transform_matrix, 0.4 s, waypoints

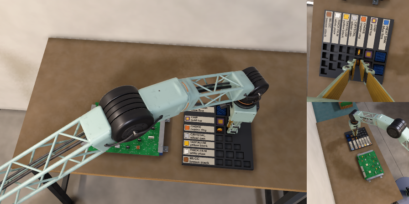R 563 -912 911, 0 0 -100, 100 -1 0, 16. Base. Camera -82 -637 2223, 49 4 -87, 7 -100 -1
matrix: 0.011 1.000 -0.003 0.563 1.000 -0.011 0.002 -0.912 0.002 -0.003 -1.000 0.911; gripper: 0.016
base: 0.000 0.000 0.000

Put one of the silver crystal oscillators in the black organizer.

matrix: 0.011 1.000 -0.003 0.564 1.000 -0.011 0.000 -0.854 0.000 -0.003 -1.000 0.945; gripper: 0.020
